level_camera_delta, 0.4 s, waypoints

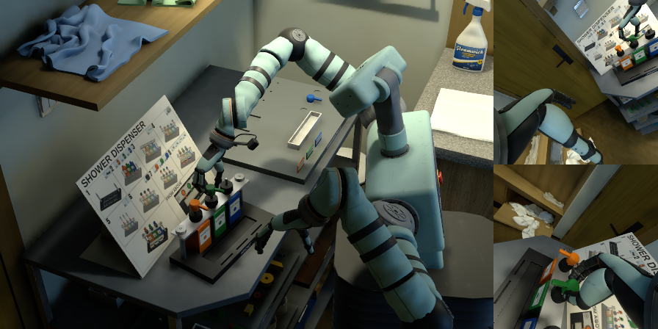R -115 1162 1403, 6 100 -4, -83 3 -55, 18, tips 12 25 104, 19 55 105, 4 57 105. L 56 1015 1030, 0 100 0, 99 0 -15, 81, tips 13 10 103, 18 -89 104, 3 -90 105. Base. Camera 1329, -1 61 79, 100 2 0

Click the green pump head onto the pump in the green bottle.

R499505499500511500485t504530486i498485495m500483492 L500500500500500500500 B500500500
